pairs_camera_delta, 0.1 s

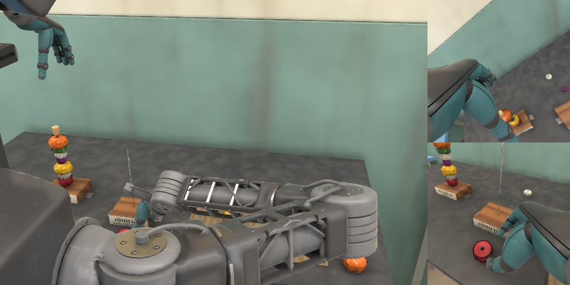R -190 201 1018, -49 78 40, 3 -45 89, 29, tips 15 16 124, 15 77 125, 6 44 74, -10 40 66. L -368 -177 968, 1 90 44, -21 44 -88, 96, tips 15 12 123, 21 -106 124, 4 -106 125, -13 -107 122. Base. Camera 681, -1 -90 -44

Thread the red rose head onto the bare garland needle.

R: position x=-6 y=+3 z=+1 index index_x=+0 index_y=+0 index_z=+0 middle middle_x=+0 middle_y=+0 middle_z=+0 ring ring_x=+0 ring_y=+0 ring_z=+0 | L: position x=+0 y=+0 z=+0 | base forward=+0 left=+0 turn_left=+0.0
